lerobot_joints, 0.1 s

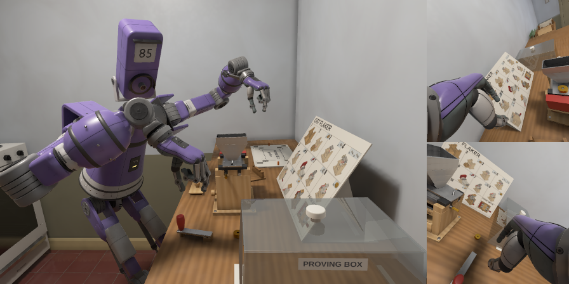R joints 101 59 -49 119 71 -82 32, 518 -195 168, 4 1 -100, 93 36 4, 26, tips 15 19 124, 15 75 125, 7 43 74, -10 40 66. L joints 148 78 -81 113 95 -76 24, 482 292 299, 14 -9 -99, -95 26 -16, 20, tips 15 -22 124, 16 -71 126, 6 -43 74, -10 -40 66. Torso joints 371. Base. Camera 911 -657 437, -55 79 -25, 83 56 -6
{"right_j1.pos": 101.5, "right_j2.pos": 59.4, "right_j3.pos": -49.5, "right_j4.pos": 118.7, "right_j5.pos": 71.0, "right_j6.pos": -82.3, "right_j7.pos": 31.9, "right_grip.pos": 27, "right_thumb_x.pos": 15.3, "right_thumb_y.pos": 18.7, "right_thumb_z.pos": 124.2, "right_index_x.pos": 15.2, "right_index_y.pos": 75.3, "right_index_z.pos": 125.5, "right_middle_x.pos": 6.5, "right_middle_y.pos": 43.4, "right_middle_z.pos": 74.3, "right_ring_x.pos": -9.9, "right_ring_y.pos": 40.1, "right_ring_z.pos": 65.8, "left_j1.pos": 148.2, "left_j2.pos": 77.8, "left_j3.pos": -81.3, "left_j4.pos": 112.9, "left_j5.pos": 94.6, "left_j6.pos": -76.4, "left_j7.pos": 24.1, "left_grip.pos": 21, "left_thumb_x.pos": 15.0, "left_thumb_y.pos": -21.8, "left_thumb_z.pos": 124.3, "left_index_x.pos": 15.5, "left_index_y.pos": -71.2, "left_index_z.pos": 125.8, "left_middle_x.pos": 6.2, "left_middle_y.pos": -43.3, "left_middle_z.pos": 74.0, "left_ring_x.pos": -10.4, "left_ring_y.pos": -40.3, "left_ring_z.pos": 65.7, "t1.pos": 371.3, "forward.pos": 0.0, "left.pos": 0.0, "turn_left.pos": 0.0}

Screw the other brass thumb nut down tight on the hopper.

{"right_j1.pos": 100.0, "right_j2.pos": 52.7, "right_j3.pos": -55.3, "right_j4.pos": 117.0, "right_j5.pos": 63.6, "right_j6.pos": -81.3, "right_j7.pos": 36.7, "right_grip.pos": 27, "right_thumb_x.pos": 15.4, "right_thumb_y.pos": 18.4, "right_thumb_z.pos": 124.2, "right_index_x.pos": 15.2, "right_index_y.pos": 75.3, "right_index_z.pos": 125.5, "right_middle_x.pos": 6.5, "right_middle_y.pos": 42.8, "right_middle_z.pos": 73.5, "right_ring_x.pos": -9.9, "right_ring_y.pos": 40.3, "right_ring_z.pos": 65.5, "left_j1.pos": 147.6, "left_j2.pos": 79.5, "left_j3.pos": -79.9, "left_j4.pos": 106.5, "left_j5.pos": 99.6, "left_j6.pos": -76.1, "left_j7.pos": 9.7, "left_grip.pos": 21, "left_thumb_x.pos": 14.4, "left_thumb_y.pos": -21.8, "left_thumb_z.pos": 124.3, "left_index_x.pos": 15.5, "left_index_y.pos": -70.8, "left_index_z.pos": 125.7, "left_middle_x.pos": 6.1, "left_middle_y.pos": -43.5, "left_middle_z.pos": 74.2, "left_ring_x.pos": -10.4, "left_ring_y.pos": -40.3, "left_ring_z.pos": 65.8, "t1.pos": 372.3, "forward.pos": -0.2, "left.pos": 0.1, "turn_left.pos": 0.0}
